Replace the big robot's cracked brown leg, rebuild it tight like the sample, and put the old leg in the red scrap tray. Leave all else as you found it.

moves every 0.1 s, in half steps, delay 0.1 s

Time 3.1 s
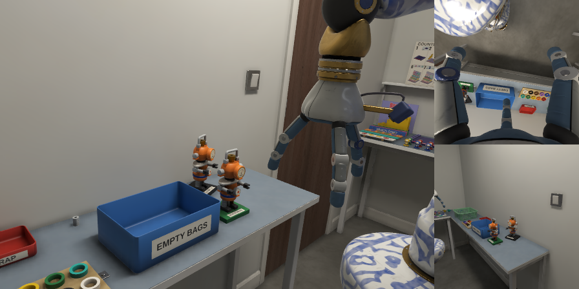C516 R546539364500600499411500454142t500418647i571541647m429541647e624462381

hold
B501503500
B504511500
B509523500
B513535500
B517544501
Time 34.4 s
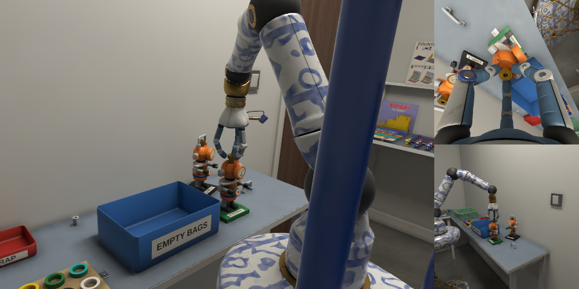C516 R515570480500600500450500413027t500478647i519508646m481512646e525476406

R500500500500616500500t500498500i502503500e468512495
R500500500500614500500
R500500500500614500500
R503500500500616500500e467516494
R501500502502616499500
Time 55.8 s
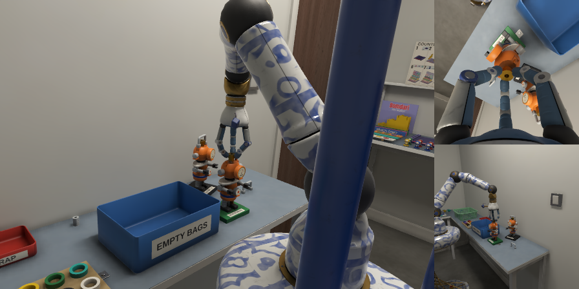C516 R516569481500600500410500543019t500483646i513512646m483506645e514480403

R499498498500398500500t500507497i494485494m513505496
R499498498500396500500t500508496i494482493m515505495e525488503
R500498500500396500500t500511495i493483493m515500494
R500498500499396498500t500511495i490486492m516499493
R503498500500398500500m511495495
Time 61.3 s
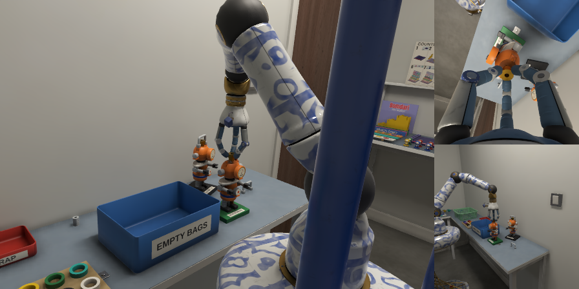C516 R516569481500600500428500569019t500483647i516509647m485509646e513481403

R500500500499386498500i486488491m514490492
R500498500500386500500e529486505
R500498500500386500500
R499498498499386498500
R502498499499386498500
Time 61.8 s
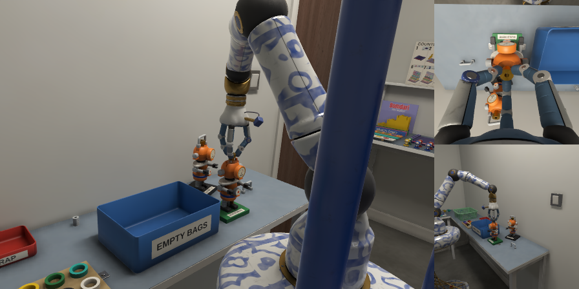C516 R515569481500600500407500463019t500483647i516508647m485509646e521477405

R502498499498386501500e525492506
R500498500498386501500
R500498500500394500500
R500498500500432500500
hold
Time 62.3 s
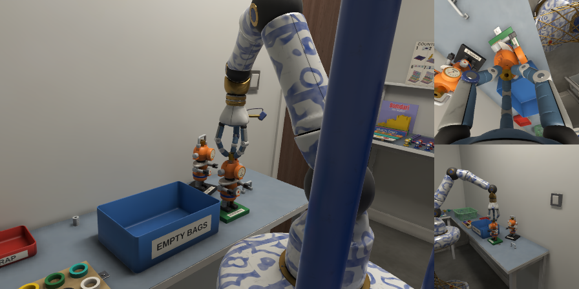C516 R516569481500600500482500402019t500483647i516508647m485509646e528475406

Rt500512494i488490493m511491494
Rt500510495i491492494m508493495
R502500499500500500500t500508496i493494496m506495496
Rt500503499i497498499m502498499
Rt500500501i500501500m500501500
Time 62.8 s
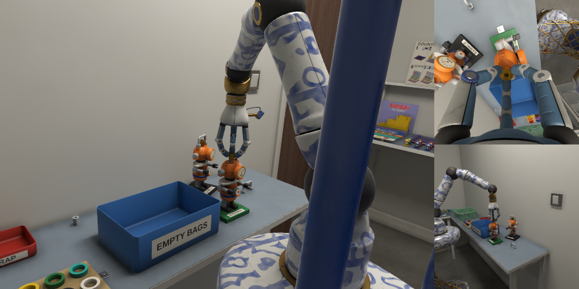C516 R516569481500600500493500400020t500482647i516508647m485509646e529475407

Rt500499500i501501500m499501500
R500500500500508500500t500499500i502501500m499501500e507498502
R500500500500546500500t500498499i502501500m498501500
R500500500500588500500t500494499i504502500m495503500
R499500498500610500500t500494499i504503499m494503500
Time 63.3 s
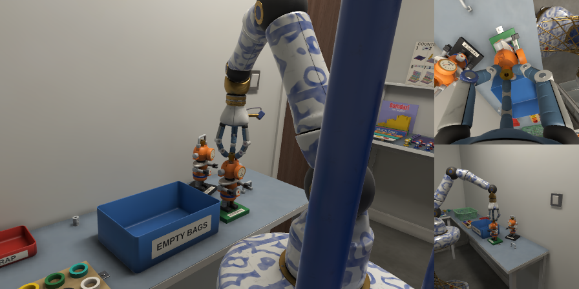C516 R516569481500600500480500402025t500480648i518510647m482510646e529474407

R500500500500614500500m496502500
R500500500501614502500m499501500e472508491
R500500500502614499500i501501500
R500500500502614499500
R500500500500612500500
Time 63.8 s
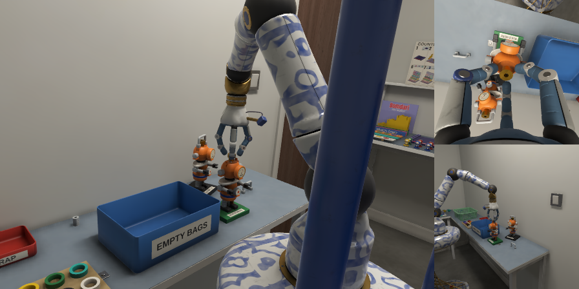C516 R516569481499600500411499455035t500474647i522512646m478513646e523476405

R500500500500612500500e468514495
R498500501500614500500
R500500500501614502500
R502500499501614502500e467518494
R502500499502614499500
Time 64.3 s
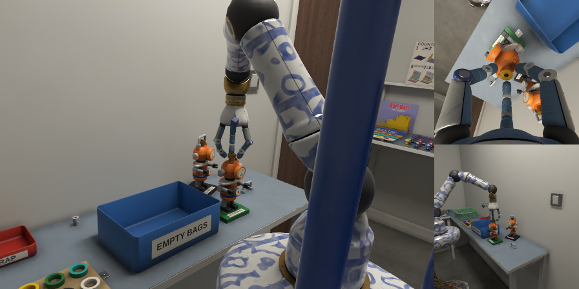C516 R515569481500600500421500562035t500474647i522513646m478513646e516479404

R498500501502614499500
R500500500500614500500e465524498
R500500500501614502500
R500500500501612502500e462530497
R500500500500612500500
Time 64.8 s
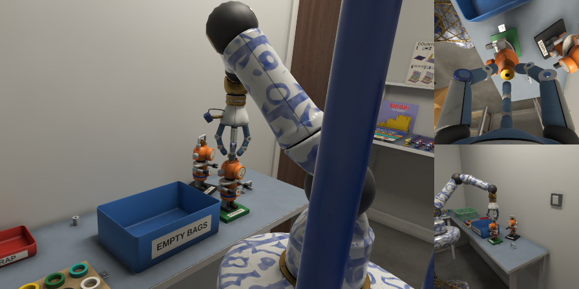C516 R515569481500600500513500599035t500474647i522513646m478513646e506485402

R500500500500614500500
R500500500502614499500
R502500499503614500500e467536501
R500500500501614502500t500503500i498499500m502498500
R500502500501614502500t500505500i496498500m504497500
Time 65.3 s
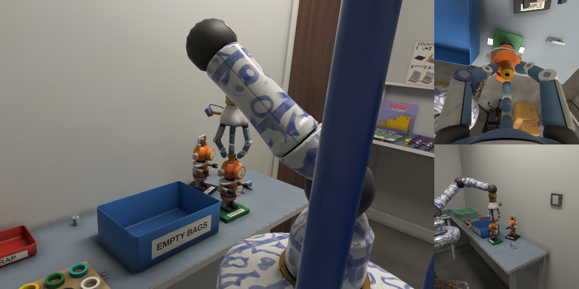C516 R515569481500600500591500540035t500474647i522513646m478513646e497494402

R500502500500614500500t500505500e473536504
R500500500500612500500t500505500i496498500m504498500
R500500500500612500500t500505500i496498500m504498500e477538506
R502500499501614502500t500505500i496498500m504498500
R500500500501608502500t500501500i496497500m504498500
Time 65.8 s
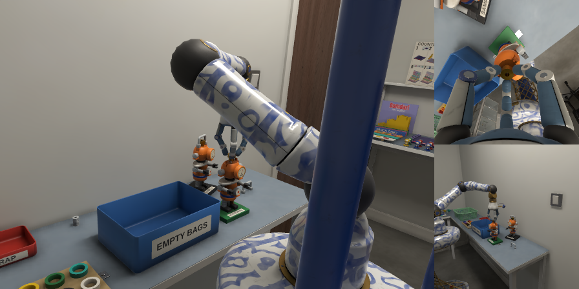C516 R515569481500600500582500443024t500481647i518510647m483510646e491503403

R500500500500568500500t500500499i500500499m504497500
R502500499500518500500t500505498i496498498m503498499e494512502
R503502500499458498500t500510496i490495495m508495495
R503500500499412498500t500514495i485493493m512493493
R503500500500390500500t500511495i488493494m511495494e519466495
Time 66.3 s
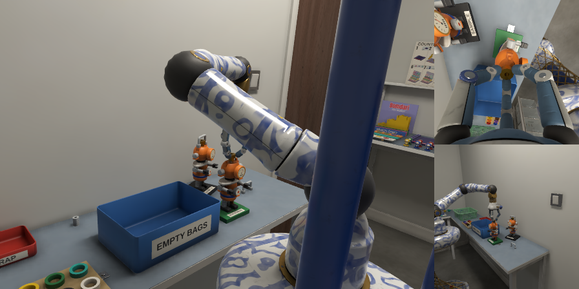C516 R515570481500600500555500416020t500482647i517510646m485508647e489507404

R502500499500386500500t500511495i488491494m513495493
R500498500499386498500t500512495i487490493m515494492
R500498500499386498500t500512494i486489492m516494492e523466497
R500498500500388500500m515494492
R500498500500388500500
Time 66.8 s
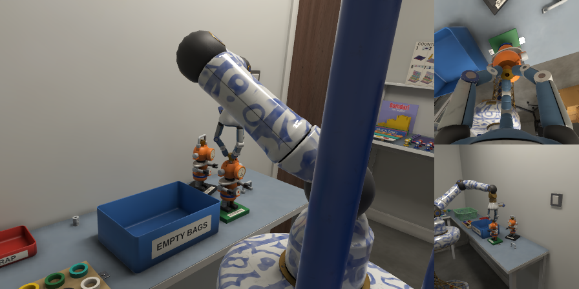C516 R515569481500600500600500502019t500483647i516510646m486508646e494498402

R503498500498386501500e530468499
R501498502497386500500
R500500500499386498500
R500498500500386500500e533468499
R500498500500386500500
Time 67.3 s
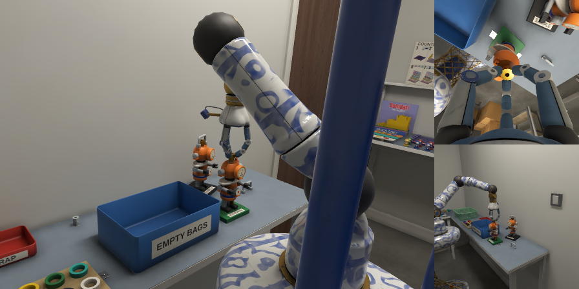C516 R515569481500600500550500586019t500483646i516510646m486508646e503489402

R500500500500386500500
R500500500499386498500e535476502
R500498500497386500500
R500498500497388500500e532480505
R500498500498388501500
